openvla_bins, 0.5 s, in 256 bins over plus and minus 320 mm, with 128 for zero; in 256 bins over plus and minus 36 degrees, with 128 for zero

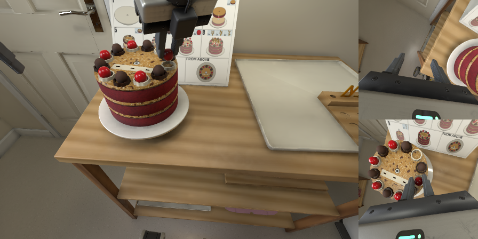R -24 -145 328, -18 27 94, 92 -29 26, 21. L -380 -107 329, -4 46 89, 99 -11 10, 68. Base. Camera 355, 0 -67 -74

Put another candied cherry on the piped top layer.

128 132 133 128 128 128 84 128 128 128 128 128 128 159 128 128 128
